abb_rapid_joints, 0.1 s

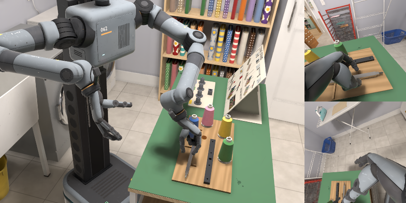R joints -44 84 38 133 -111 49 -40, 457 -288 292, 63 62 -45, 26 -72 -64, 96, tips 17 -13 122, 29 106 123, 6 107 125, -18 107 121. L joints 67 29 -80 83 -145 69 -54, 585 -39 74, 16 -37 -91, -79 -60 10, 13, tips 16 -26 124, 25 -67 125, 6 -44 75, -13 -40 67. Torso joints 726. Base. Camera 1055 -881 916, -53 66 -54, 76 65 4
T_ROB_R: MoveAbsJ [-44.3,84.4,38.4,132.8,-110.9,49.2,-39.8], vmax, fine, tool0;
T_ROB_R: g_MoveTo 96.0;
T_ROB_R: Set_thumb [16.8,-12.7,121.9];
T_ROB_R: Set_index [29.1,106.0,123.5];
T_ROB_R: Set_middle [5.6,107.0,124.6];
T_ROB_R: Set_ring [-18.0,106.8,121.1];
T_ROB_L: MoveAbsJ [67.1,29.4,-80.4,82.6,-145.3,68.7,-53.7], vmax, fine, tool0;
T_ROB_L: g_MoveTo 12.7;
T_ROB_L: Set_thumb [16.4,-26.0,124.0];
T_ROB_L: Set_index [25.3,-66.6,124.7];
T_ROB_L: Set_middle [5.6,-43.8,74.9];
T_ROB_L: Set_ring [-13.1,-40.0,66.7];
Set_torso [726.1];
Set_base [0.0,0.0,0.0];

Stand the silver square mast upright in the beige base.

T_ROB_R: MoveAbsJ [-44.3,84.5,38.3,132.6,-110.8,49.1,-40.0], vmax, fine, tool0;
T_ROB_R: Set_index [29.1,105.9,123.5];
T_ROB_L: MoveAbsJ [66.8,26.1,-80.5,77.7,-145.8,67.2,-54.5], vmax, fine, tool0;
T_ROB_L: g_MoveTo 12.6;
T_ROB_L: Set_thumb [16.3,-26.1,124.0];
T_ROB_L: Set_index [25.0,-66.7,124.7];
T_ROB_L: Set_middle [5.6,-43.5,75.1];
T_ROB_L: Set_ring [-13.1,-40.0,67.0];
